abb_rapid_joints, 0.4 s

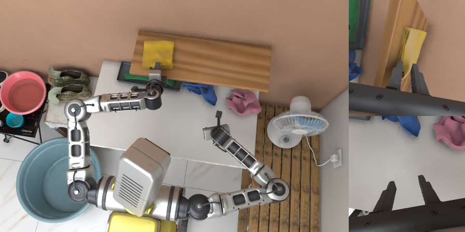R joints 86 73 -89 128 -110 68 38, 427 -249 922, 43 13 -90, 34 -94 3, 46. L joints 109 15 -91 93 45 -87 -5, 591 27 1148, 89 11 -44, 43 5 90, 18. Torso joints 371. Base. Camera -19 -168 2320, 32 7 -94, 16 -99 -2
T_ROB_R: MoveAbsJ [86.3,72.7,-89.4,127.7,-109.9,68.0,38.4], vmax, fine, tool0;
T_ROB_R: g_MoveTo 46.5;
T_ROB_L: MoveAbsJ [109.1,15.3,-91.4,93.1,44.8,-86.5,-4.6], vmax, fine, tool0;
T_ROB_L: g_MoveTo 17.9;
Set_torso [371.2];
Set_base [0.0,0.0,0.0];

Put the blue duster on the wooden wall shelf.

T_ROB_R: MoveAbsJ [86.3,72.7,-89.4,127.7,-110.0,67.9,38.5], vmax, fine, tool0;
T_ROB_L: MoveAbsJ [111.1,16.0,-90.1,98.8,48.0,-91.2,-2.2], vmax, fine, tool0;
